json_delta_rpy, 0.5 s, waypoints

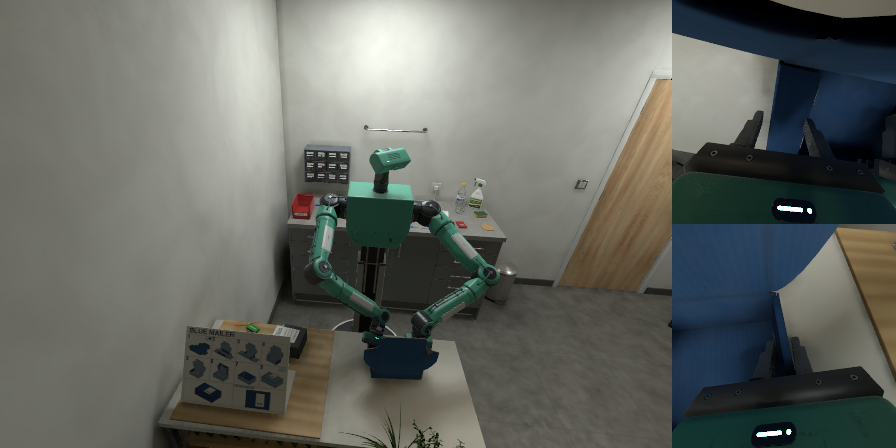R 588 2 907, 70 -16 -70, 2 -97 23, 23. L 556 199 935, 0 1 -100, 7 -100 -1, 60. Base. Camera 1514 -88 2122, -87 -8 -49, -10 99 2

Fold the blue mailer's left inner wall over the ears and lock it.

{"right": {"position": {"x": 0.8, "y": -0.4, "z": -8.6}, "rotation": {"roll": -0.6, "pitch": -1.3, "yaw": -0.3}, "grip": 0.19}, "left": {"position": {"x": 0.6, "y": 3.0, "z": -8.6}, "rotation": {"roll": 0.1, "pitch": 0.2, "yaw": -0.1}}, "base": {"forward": -0.1, "left": 0.0, "turn_left": 0.0}}
